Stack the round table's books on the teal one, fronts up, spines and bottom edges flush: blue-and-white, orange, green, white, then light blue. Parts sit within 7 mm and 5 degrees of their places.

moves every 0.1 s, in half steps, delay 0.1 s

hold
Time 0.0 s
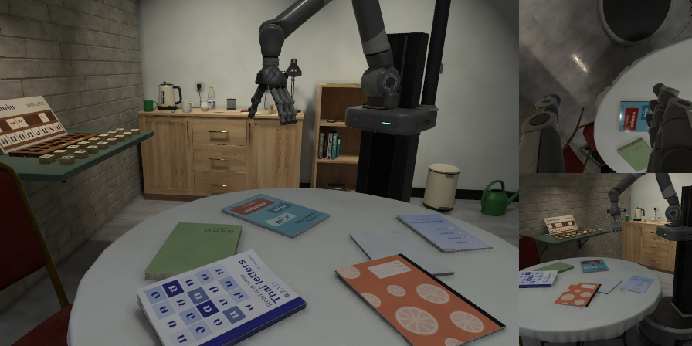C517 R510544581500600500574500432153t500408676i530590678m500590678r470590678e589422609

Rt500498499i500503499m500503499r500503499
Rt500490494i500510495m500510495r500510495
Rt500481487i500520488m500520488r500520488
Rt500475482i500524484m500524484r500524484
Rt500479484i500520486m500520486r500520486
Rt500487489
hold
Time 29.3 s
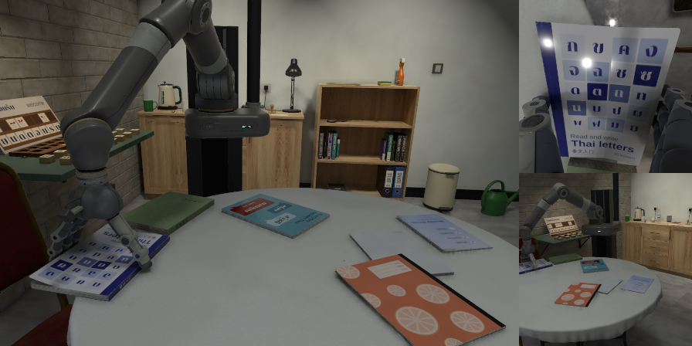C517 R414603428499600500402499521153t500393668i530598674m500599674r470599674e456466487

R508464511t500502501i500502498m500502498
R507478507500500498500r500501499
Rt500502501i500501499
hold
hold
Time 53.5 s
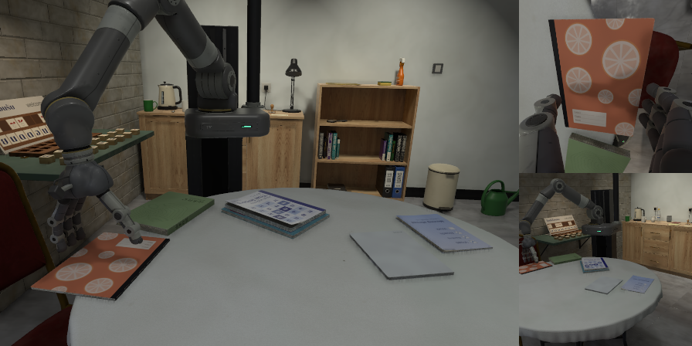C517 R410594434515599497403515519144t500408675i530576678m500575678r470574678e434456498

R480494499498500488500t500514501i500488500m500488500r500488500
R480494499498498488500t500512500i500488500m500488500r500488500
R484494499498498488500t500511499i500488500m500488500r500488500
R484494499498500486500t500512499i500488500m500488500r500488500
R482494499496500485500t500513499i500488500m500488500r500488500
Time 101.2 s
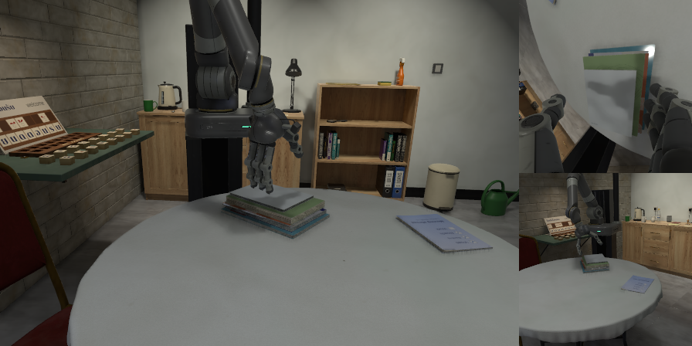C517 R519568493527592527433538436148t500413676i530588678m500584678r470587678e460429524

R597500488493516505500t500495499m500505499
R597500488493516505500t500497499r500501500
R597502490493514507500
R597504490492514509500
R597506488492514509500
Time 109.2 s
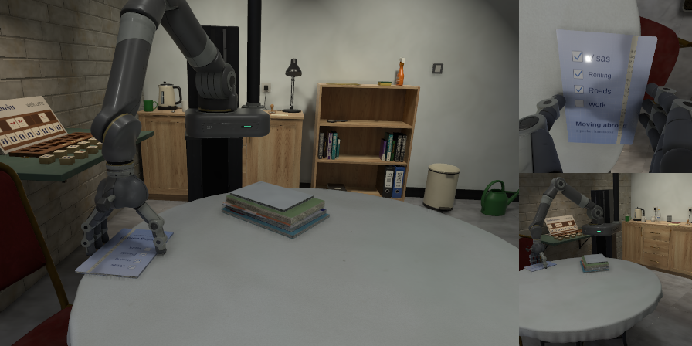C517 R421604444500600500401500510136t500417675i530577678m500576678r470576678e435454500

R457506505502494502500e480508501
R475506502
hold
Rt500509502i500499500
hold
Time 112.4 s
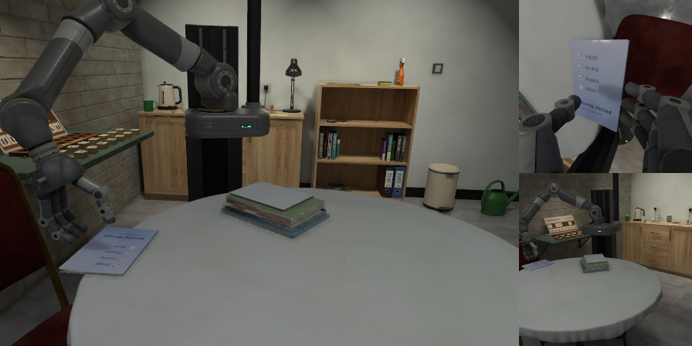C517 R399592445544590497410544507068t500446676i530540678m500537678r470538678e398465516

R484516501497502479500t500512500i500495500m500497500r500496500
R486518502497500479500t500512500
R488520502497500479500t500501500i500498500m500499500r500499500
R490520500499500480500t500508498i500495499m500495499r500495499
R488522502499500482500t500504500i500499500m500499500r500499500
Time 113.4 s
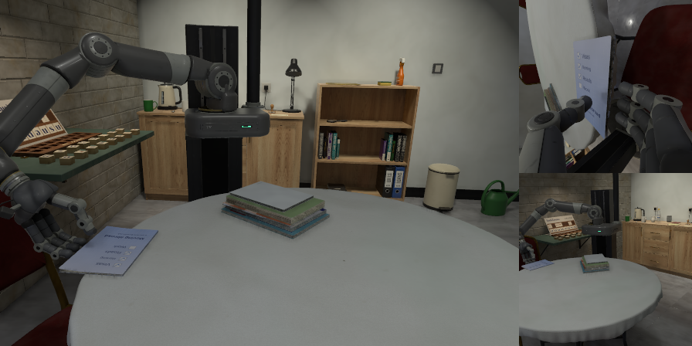C517 R392602446574567495433574505042t500465675i530530678m500530678r470530678e384497517

R496520501498502486500
R498518502498500486500
R498514502498500486500
R500508500498500488500
R500504500499500494500
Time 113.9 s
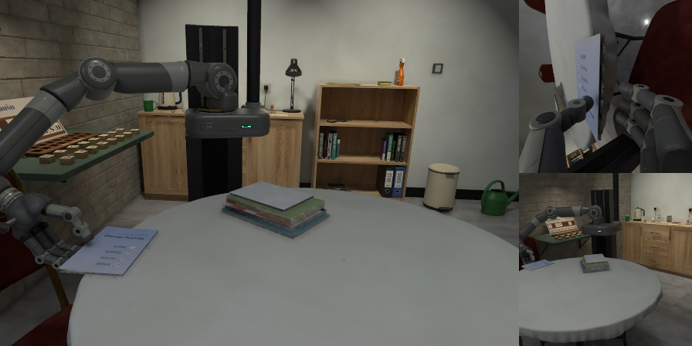C517 R391607446583556493445583505041t500467676i530531678m500531678r470531678e383513516

hold
hold
hold
R518498499t500504500i500495500m500496500r500495500
R535498498e493478505
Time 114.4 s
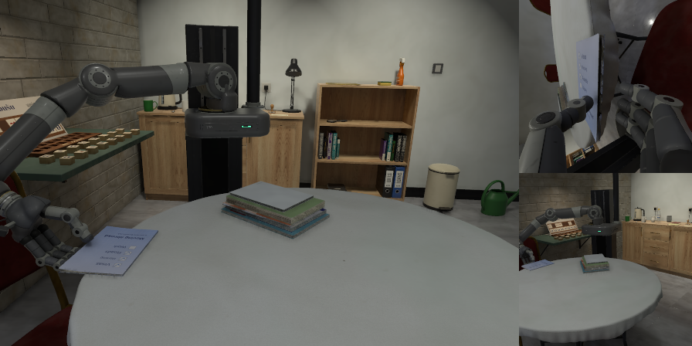C517 R391607446584553493447585504042t500467676i530531678m500531678r470531678e383515516

R539500498t500504500i500495500m500495500
R533500497500500500500t500504500i500495500m500496500r500495500
R525500498t500504500i500495500m500496500r500495500
R518502499t500504500i500495500m500496500
Rt500504500i500495500m500496500r500495500
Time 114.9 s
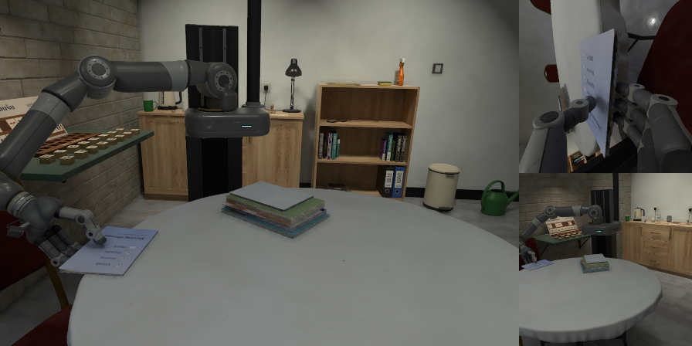C517 R400607446584553493447585504030t500472676i530523678m500525678r470524678e382510517

Rt500504500i500495500m500496500r500495500
R500498500t500504500i500495500m500496500r500495500
Rt500504500i500495500m500496500r500495500
Rt500504500i500495500m500496500r500495500
Rt500504500i500495500m500496500r500495500
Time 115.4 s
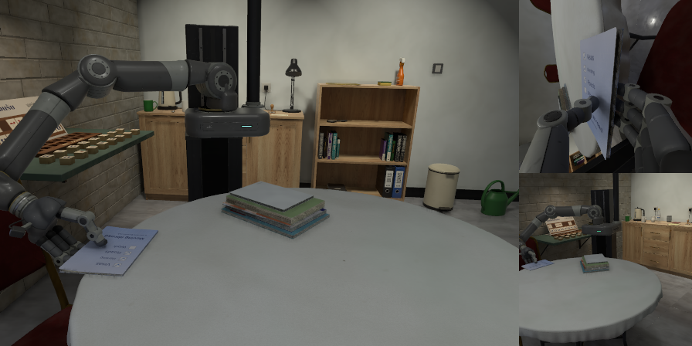C517 R401607446584553493447585504019t500478675i530516678m500519678r470517678e382510517

Rt500504500i500495500m500496500r500495500
Rt500504500i500495500m500496500r500495500
Rt500499500i500495500m500496500r500495500
Rt500499500i500495500m500496500r500495500
Ri500499500m500496500r500496500
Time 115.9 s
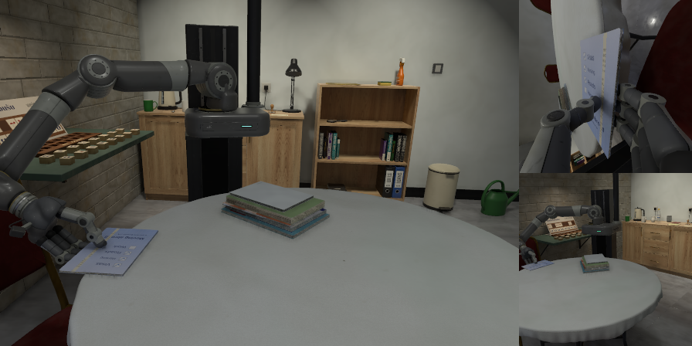C517 R401607446584553493447585504010t500480676i530510679m500513678r470510678e382510517

R502498500m500495500r500500499
R504488501m500495500
R506476499i500498499m500499500r500499499
R508458499t500511496i500493497m500496498r500492498
R514444500t500522490i500487494m500491495r500487495
R520426503500496500500t500529485i500483492m500486493r500483493
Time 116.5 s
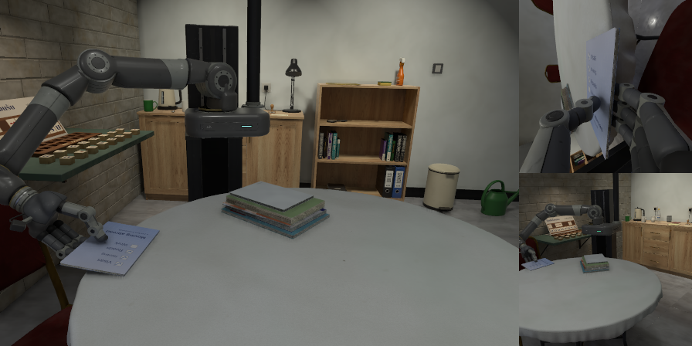C517 R402602446584553493447585504005t500481675i530508678m500509678r470508678e382504518

R531416511500494500500m500488494
R552432527500486498500e510430516
R574456545500478498500e513442510
R585472548502476498500e518448503
R589474549502476500500e520450499
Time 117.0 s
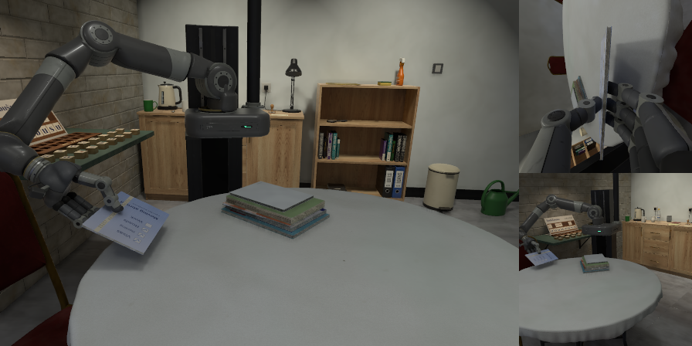C517 R414585451585553501447585499000t500484674i530506677m500506676r470506677e384485521

R589480551500474500500
R589482551500474498500
R589484549500474498500
R589484549500474498500
R589484549500474500500
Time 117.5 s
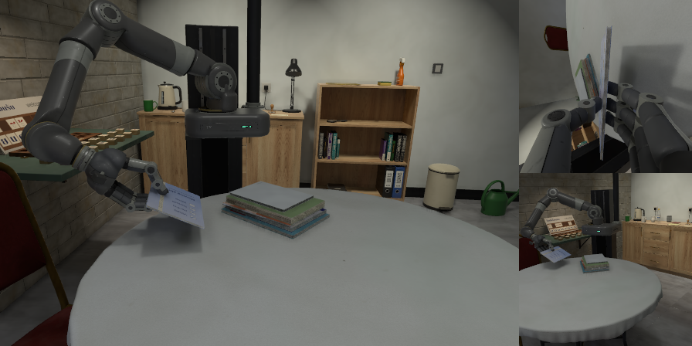C517 R439579465582553521448585487000t500484674i530506677m500506676r470506677e391472520

R591486549500474500500e529474486
R591486551502476500500e527478486
R589486551502476498500
R589488549500474498500
R591490549500474500500
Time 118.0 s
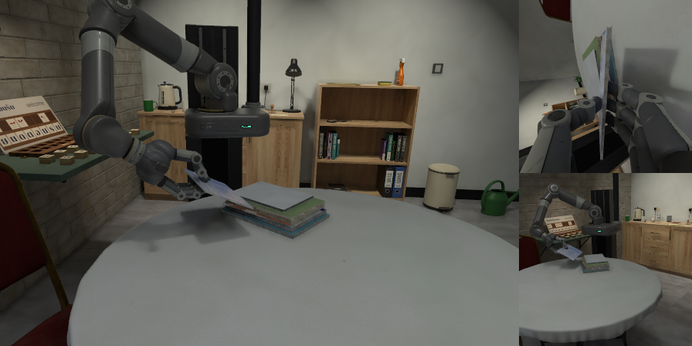C517 R464576480575553540453585476000t500484674i530506677m500506676r470506677e399465516

R591490551500476500500
R591492551500476500500e537492474
R591496551500476500500
R589500549500476498500i500486494m500490496r500485493
R578504543500478498500
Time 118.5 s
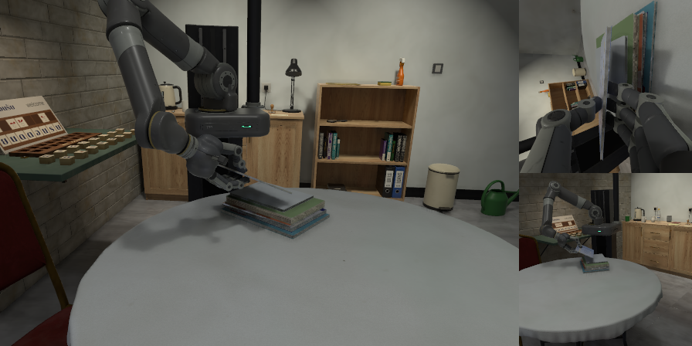C517 R489574494563553556460585465000t500484674i530506677m500506676r470506677e411461508

R563512535500482500500
R542518525500490500500
R526520514500494500500
R511514506
hold
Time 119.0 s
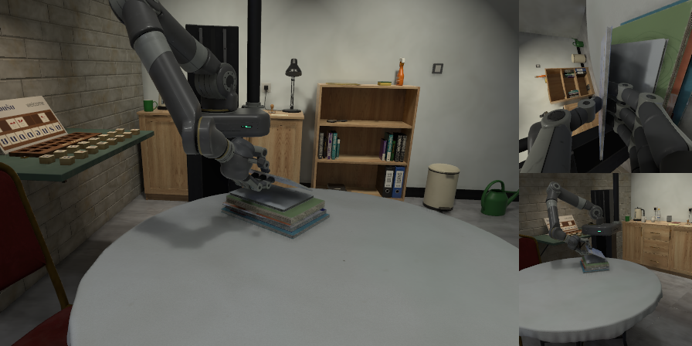C517 R504577502554553565466585459000t500484674i530506677m500506676r470506677e420464499

hold
hold
hold
R500510500t500520491i500489496m500492497r500488495
R498518500t500507497i500496498m500497499r500496498
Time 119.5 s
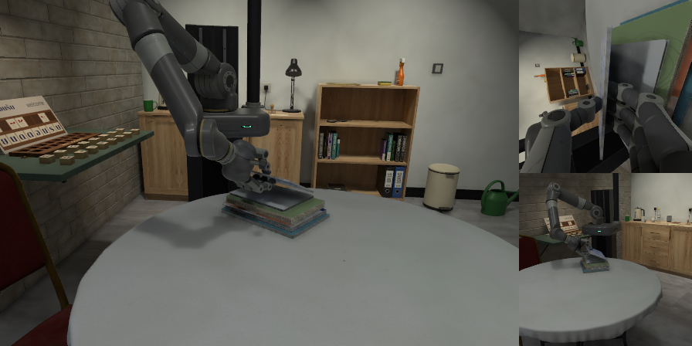C517 R505578503554553565466585459000t500484674i530506677m500506676r470506677e421464499

R498516498493500505500t500499500i500501500m500501500r500501500
R496510497486500510500t500498500i500502500m500502500r500502500
R498504500484500514500t500497500i500503500m500503500r500503500
R498504498484500514500t500496500i500504500m500504500r500504500
R499508496484500514500t500486500i500519500m500518500r500514499
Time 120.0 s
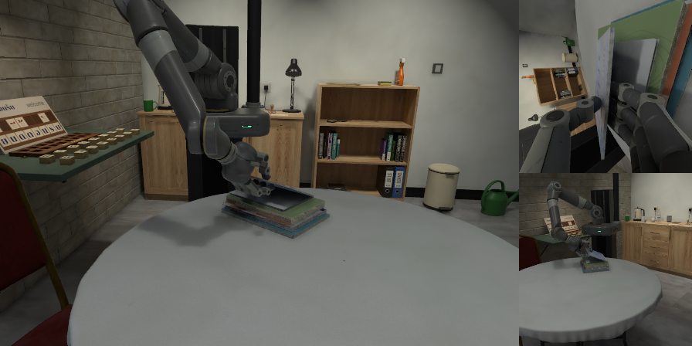C517 R504582502551562560460579453004t500481675i530508677m500509677r470508677e424461500

R497510495484500514500t500484501i500520501m500520501r500521501e520468515
R496508497484500514500t500489501i500518501m500517501r500520501
R496506497484500514500t500495501r500516501
R498502498484500514500m500504500r500508500
R497500495483500515500m500502500r500501500
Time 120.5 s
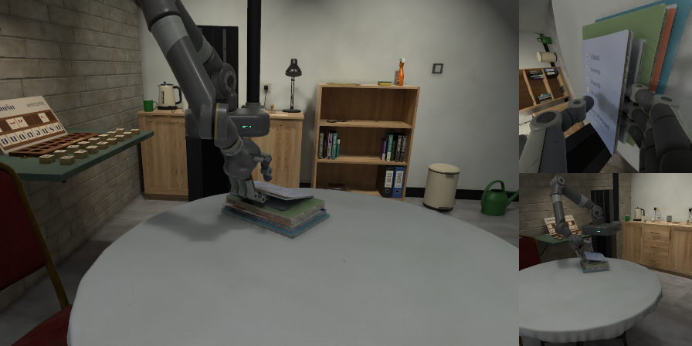C517 R503584501542576550451565442039t500467676i530529678m500529678r470530678e430452504

R486502484479500519500r500498500
R480504476475500518500r500497500
R485502481484500512500
R493500493495500505500
hold
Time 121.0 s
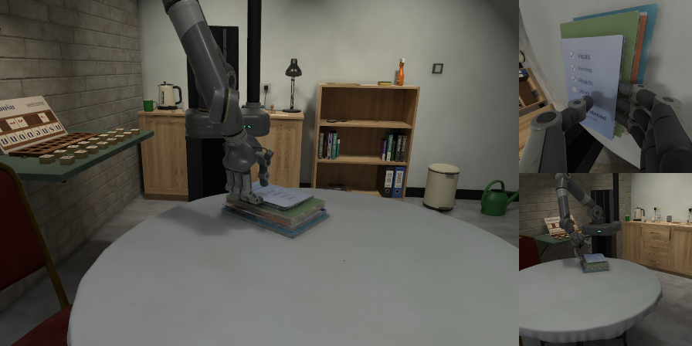C517 R500585497530589535443546432041t500467676i530531678m500531678r470531678e440442510

hold
R507498505
R513498510
R514500512
R512500512
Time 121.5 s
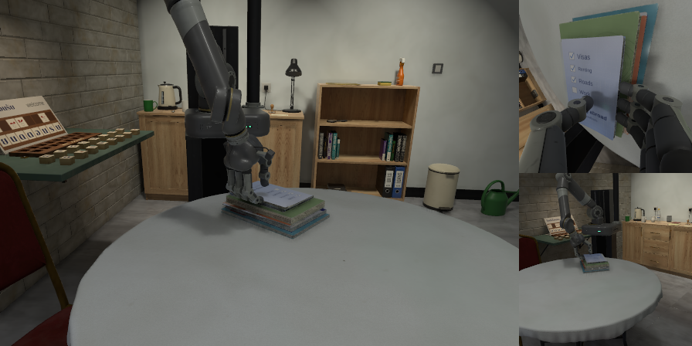C517 R501585497529589535443546432041t500467676i530531678m500531678r470531678e441441510

R510500512
R508500511
R507500509
R503500505
R502500502
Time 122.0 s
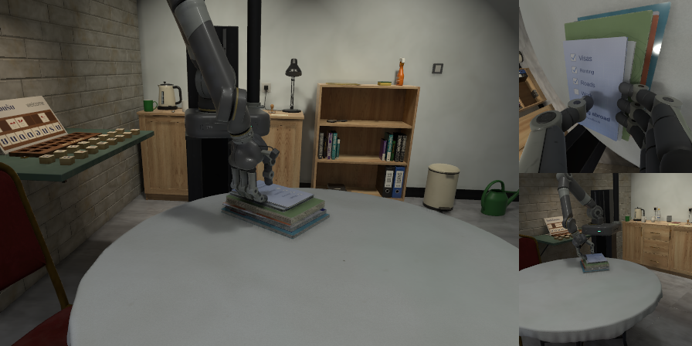C517 R503585500529589535443546432041t500467676i530531678m500531678r470531678e443440510

hold
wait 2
R494476485t500492500i500508500m500508500r500508500
R491450468t500485500i500515500m500515500r500517500
R491428456r500514500
R496416451e499470542
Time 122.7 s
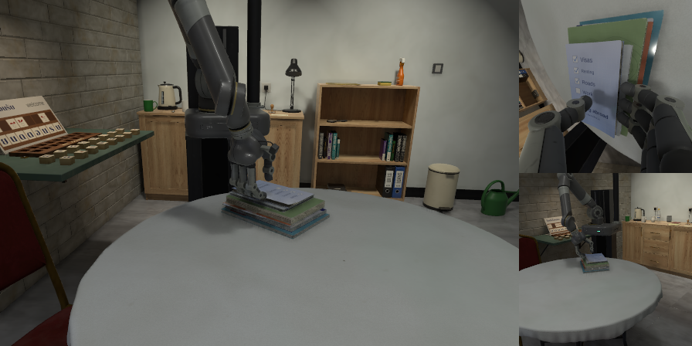C517 R502580497529589535442546432052t500462676i530537679m500537678r470537678e442438514

R500418451e500476536
R503430458e504482527
R503446468e505488517
R502462478e502492511
R500480490
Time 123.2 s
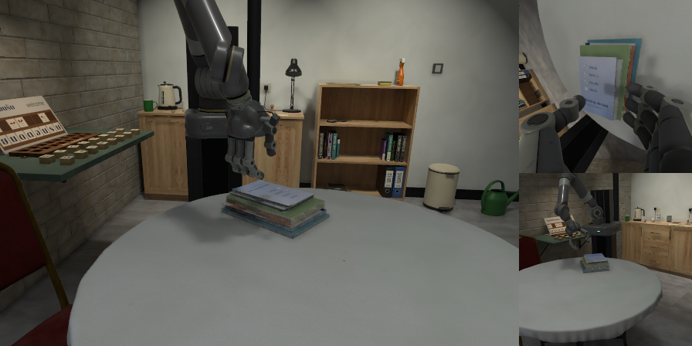C517 R502560486529589535442545432070t500453676i530545678m500545678r470545678e444431523

R500494498
hold
hold
hold
hold
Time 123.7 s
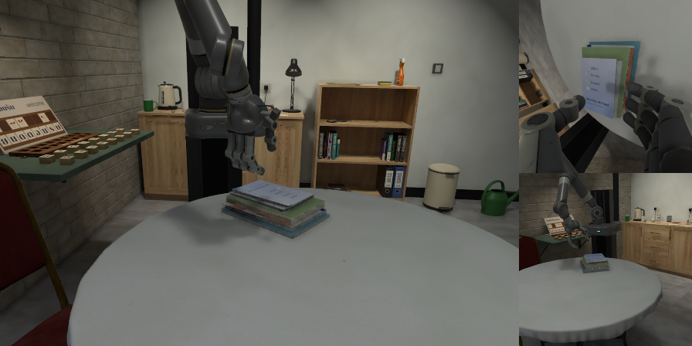C517 R502558485529589535443546432070t500452676i530545678m500545678r470545678e444431524

hold
hold
hold
hold
hold
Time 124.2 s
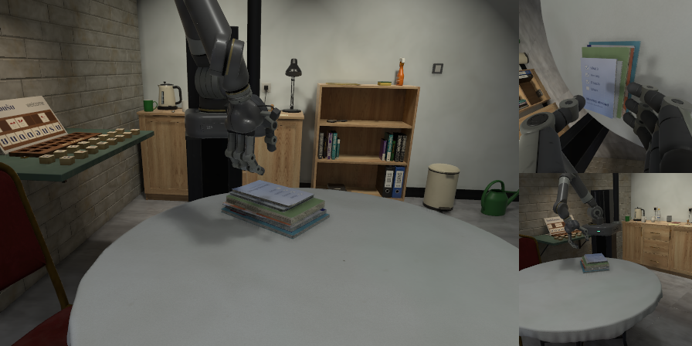C517 R502558485529589535443546432070t500452676i530545678m500545678r470545678e444431524

done
